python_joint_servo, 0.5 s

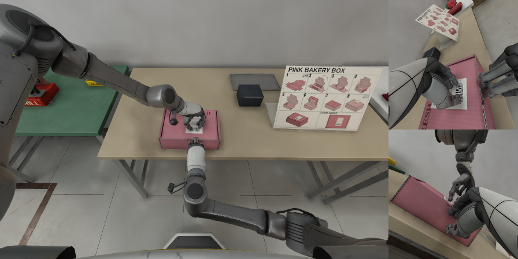R joints 15 18 -73 100 -61 -79 91, 506 1 58, 68 -4 -73, 73 -3 68, 23, tips 15 31 135, 25 70 135, 7 70 135, -11 44 72. L joints 92 37 -125 90 -37 2 134, 600 -1 99, 3 -1 -100, -40 92 -2, 24, tips 16 -32 133, 26 -72 135, 6 -72 135, -11 -43 72. Torso joints 767. Base. Head 0 52. Camera 130 0 679, 61 0 -79, 0 -100 0
right.servo_j([0.269, 0.306, -1.275, 1.747, -1.066, -1.383, 1.583])
right.gripper.move(0.023)
right.move_thumb(0.015, 0.031, 0.135)
right.move_index(0.025, 0.070, 0.135)
right.move_middle(0.007, 0.070, 0.135)
right.move_ring(-0.011, 0.044, 0.072)
left.servo_j([1.601, 0.653, -2.176, 1.569, -0.644, 0.043, 2.343])
left.gripper.move(0.024)
left.move_thumb(0.016, -0.032, 0.133)
left.move_index(0.026, -0.072, 0.135)
left.move_middle(0.006, -0.072, 0.135)
left.move_ring(-0.011, -0.043, 0.072)
torso.move(0.767)
base.move(0.000, 0.000, 0.000)
head.move(0.000, 0.906)

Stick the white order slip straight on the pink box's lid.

right.servo_j([0.270, 0.306, -1.274, 1.747, -1.063, -1.383, 1.581])
right.move_thumb(0.015, 0.030, 0.135)
right.move_middle(0.007, 0.071, 0.135)
left.servo_j([1.589, 0.678, -2.124, 1.514, -0.617, 0.131, 2.293])
left.gripper.move(0.033)
left.move_thumb(0.014, -0.025, 0.135)
left.move_index(0.026, -0.073, 0.136)
left.move_middle(0.006, -0.073, 0.135)
